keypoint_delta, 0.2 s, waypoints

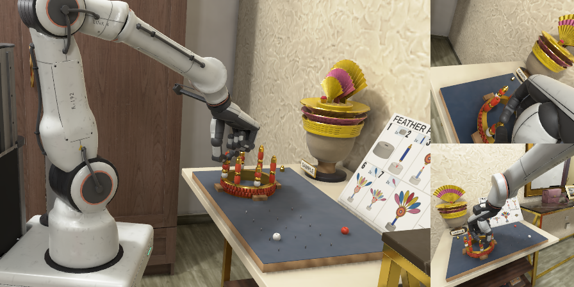R 61 421 1309, 0 100 0, 65 0 76, 0, tips 24 51 155, 26 79 157, 9 63 92, -14 60 82, -30 58 74. Camera 527, 2 27 96, 100 -6 0

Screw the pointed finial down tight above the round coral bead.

R500500500497501497503501503t501501499i501499499m500500502r500500502l500500502
